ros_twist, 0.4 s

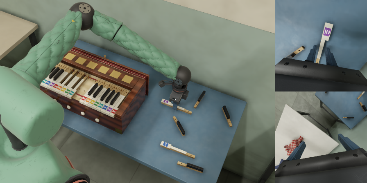R 810 -463 437, 0 0 -100, 35 94 0, 110. L 791 28 27, 0 0 -100, 94 33 0, 30. Camera -18 -520 1243, 46 46 -76, 72 -69 1

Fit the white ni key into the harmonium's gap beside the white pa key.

right_twist: {linear: {x: 0.000, y: 0.000, z: 0.000}, angular: {x: 0.00, y: 0.00, z: 0.00}}
right_gripper: {position: 0.110}
left_twist: {linear: {x: 0.001, y: 0.000, z: -0.007}, angular: {x: 0.00, y: 0.01, z: 0.00}}
left_gripper: {position: 0.000}
